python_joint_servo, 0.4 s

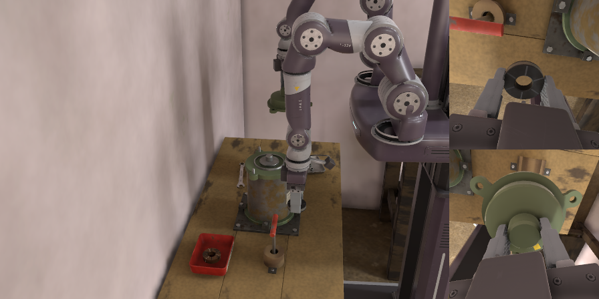R joints 14 7 25 119 -1 29 -28, 347 -260 1073, -1 0 -100, 25 -97 0, 44. L joints 0 26 47 110 -3 -2 -4, 315 186 904, -1 0 -100, -13 -99 0, 51. Torso joints 820. Base. Camera 355 1351 1728, 12 -87 -48, -99 -11 -5
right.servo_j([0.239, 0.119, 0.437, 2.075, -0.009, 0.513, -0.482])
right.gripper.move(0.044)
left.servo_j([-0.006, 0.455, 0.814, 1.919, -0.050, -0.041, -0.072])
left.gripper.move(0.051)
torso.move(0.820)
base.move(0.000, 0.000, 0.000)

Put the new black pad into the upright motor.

right.servo_j([0.239, 0.099, 0.450, 2.067, -0.009, 0.527, -0.483])
right.gripper.move(0.033)
left.servo_j([-0.161, 0.376, 0.587, 2.042, 0.000, 0.142, -0.003])
left.gripper.move(0.041)
torso.move(0.821)
